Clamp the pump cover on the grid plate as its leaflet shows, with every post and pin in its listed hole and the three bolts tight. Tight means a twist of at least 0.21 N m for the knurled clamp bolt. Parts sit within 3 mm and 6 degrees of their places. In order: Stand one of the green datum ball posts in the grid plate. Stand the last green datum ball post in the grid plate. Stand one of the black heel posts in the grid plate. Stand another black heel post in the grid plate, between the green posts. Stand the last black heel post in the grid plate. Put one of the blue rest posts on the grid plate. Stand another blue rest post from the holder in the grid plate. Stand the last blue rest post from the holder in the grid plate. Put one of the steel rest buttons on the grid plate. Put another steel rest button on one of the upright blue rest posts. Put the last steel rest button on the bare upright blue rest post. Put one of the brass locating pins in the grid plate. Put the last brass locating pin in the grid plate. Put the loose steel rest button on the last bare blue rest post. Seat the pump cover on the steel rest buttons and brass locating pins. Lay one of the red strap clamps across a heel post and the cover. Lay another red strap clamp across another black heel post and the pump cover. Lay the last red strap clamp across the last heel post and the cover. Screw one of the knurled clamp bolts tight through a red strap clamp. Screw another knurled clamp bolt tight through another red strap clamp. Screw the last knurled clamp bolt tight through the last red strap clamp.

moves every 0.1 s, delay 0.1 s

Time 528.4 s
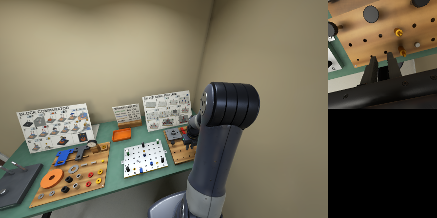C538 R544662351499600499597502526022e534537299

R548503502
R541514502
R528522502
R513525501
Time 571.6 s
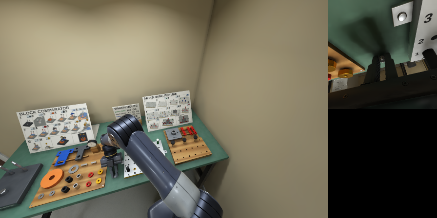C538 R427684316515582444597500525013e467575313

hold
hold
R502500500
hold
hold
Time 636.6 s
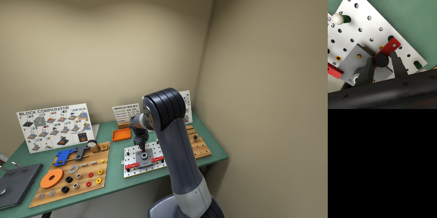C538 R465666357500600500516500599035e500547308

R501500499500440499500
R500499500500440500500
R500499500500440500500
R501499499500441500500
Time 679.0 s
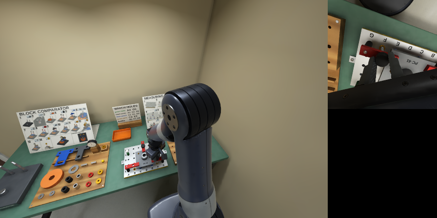C538 R489666335500600499431499428026e513537295

hold
hold
R501500499500500500510
R501500499500500500509
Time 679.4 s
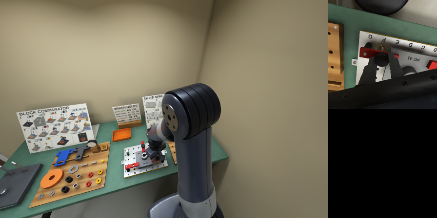C538 R489666335500600499427499431028e513537295

R501499500
hold
R501499500500496500500
R501500500500475500500
R501500500500453500500
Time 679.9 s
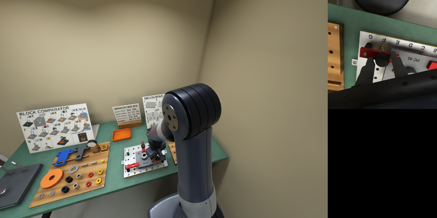C538 R489666335500600499429499430035e514537295

R501500500500442500500
R501500500500441500500
R501500500500441500500
R501499499500441500500
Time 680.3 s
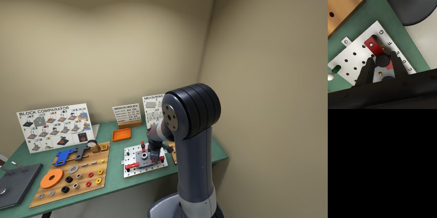C538 R489666335500600499499499400035e513537295

R501499499500440500500
R501500500500440500500
R501500500500440500500
R500499500500441500500
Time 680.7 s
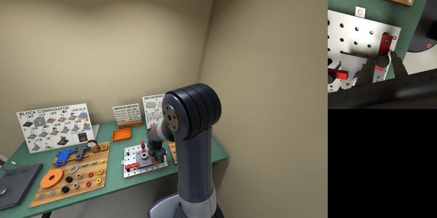C538 R489666335500600500578500437035e514537295

R500499500500440500500
R501500500500441500500
R501500500500441500500
R501500500500440500500
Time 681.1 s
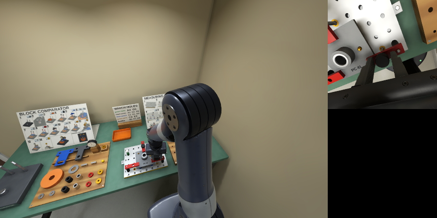C538 R489666335500600500598500520035e514537295

R500500500500440500500
R500500500500440500500
R501499500500441500500
R501499500500440500500
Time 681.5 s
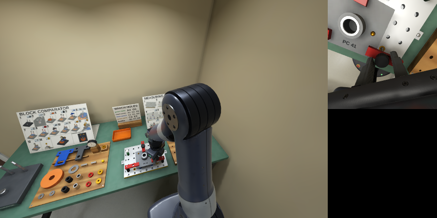C538 R489666336500600499546501589035e514537295

R500499500501440500500
R500500500501440500500
R501500500500440499500
R501500500500441499500
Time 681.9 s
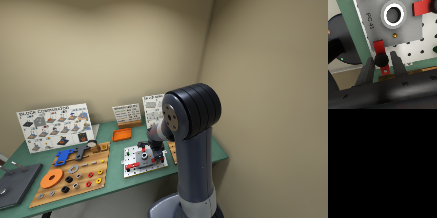C538 R489666336499600500458500591035e514537295

R500500499500440500500
R500499499500440500500
R500499499500440500500
R501500500500444500465
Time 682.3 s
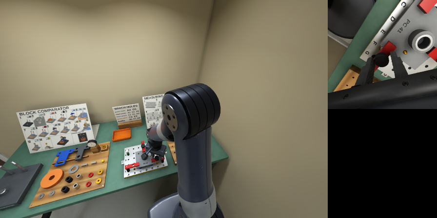C538 R489666335500600500403500525035e513537295

R501500500500465500500
hold
hold
R501499500500504500500
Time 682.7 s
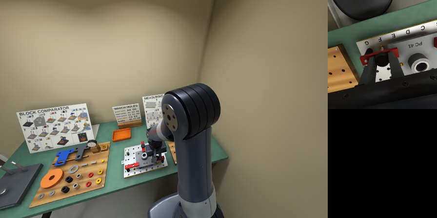C538 R489666335500600500404500472027e513537295

R501499500500525501500
R500499500500547501500
R500499500500558500500
R500499500500560500500
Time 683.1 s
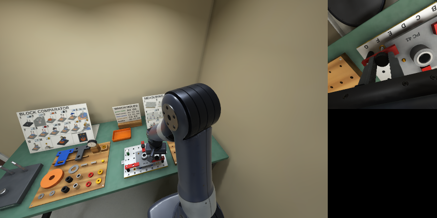C538 R489666335500600499400500507027e513537295

R500499500500560500500
R500499500500559500500
R500499500500560500500
R500499501500560500500
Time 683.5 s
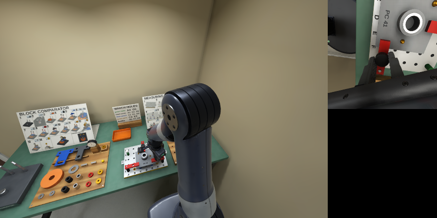C538 R489666335500600499444501583027e513537295

R500499501501559500500
R500499501501559500500
R500499501501560501500
R500499502501559501500
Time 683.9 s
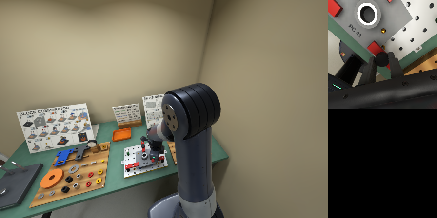C538 R490666335500600499529501596027e513537295

R500499502501560500500
R500499502501560500500
R501500502501559500500
R501500502501561500500
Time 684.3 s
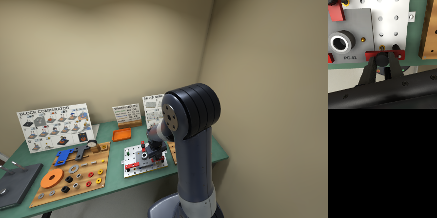C538 R489666335500600499593500538027e513537295

R501500502501561500500
R501500502501559500500
R501500502501560500500
R501500501501559500500
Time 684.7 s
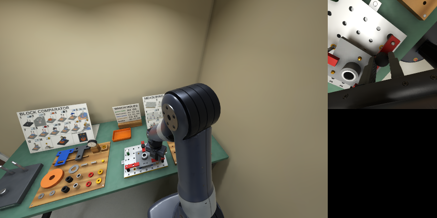C538 R489666335500600499587500450027e513537295

R502500501501560500500
R502500501501560500500
R502500501500560500500
R502500501500560500500
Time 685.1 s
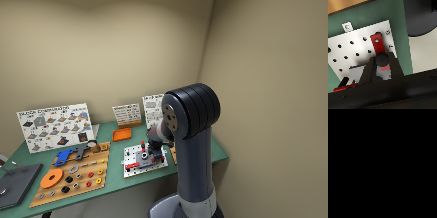C538 R489666335500600499517499401027e513537295

R502500500500559500500
R501500500500556500500
R501500500500535500500
hold
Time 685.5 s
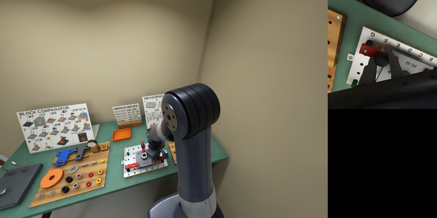C538 R489666335500600499435499424027e513537295

hold
hold
R501499500500500500510
R501499500500500500508
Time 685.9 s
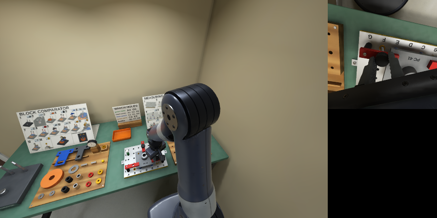C538 R489666335500600499427499432027e513537295

hold
R501500499
R501500499500487500500
R501500500500464500500
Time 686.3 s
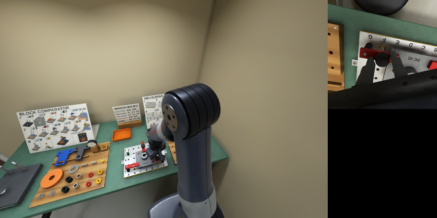C538 R489666335500600499428499430035e513537295

R501500500500447500500
R501500500500442500500
R501499500500442500500
R501499500500441500500
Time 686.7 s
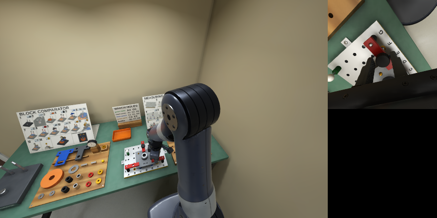C538 R489666335500600499497499400035e513537295

R501500500500441500500
R501500500500441500500
R501500500500441500500
R501499499500441500500
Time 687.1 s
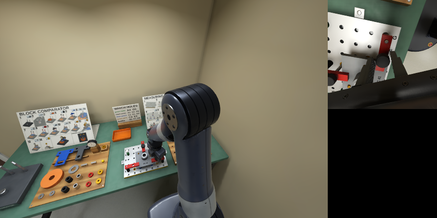C538 R489666336500600500575500434035e513537295

R501499499500441500500
R500500500500441500500
R500500501500442500500
R501500500500441500500
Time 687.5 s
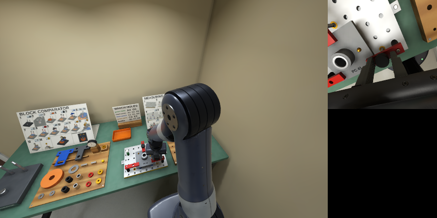C538 R489666336500600500599500517035e513537295

R501499500500442500500
R500499500500442500500
R500500500500441500500
R501500500500441500500
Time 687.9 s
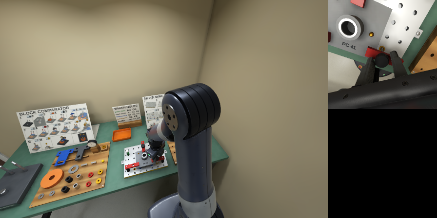C538 R489666336500600500550501587035e513537295

R501500500500442500500
R500499500501441500500
R500499500501442500500
R500500499500441499500
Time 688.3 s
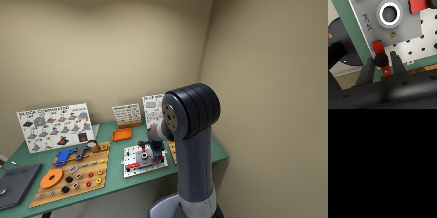C538 R489666336499600500465500594035e513537295

R501500499500440499500
R501500500500441500500
R501499500500441500500
R500499499500441500500
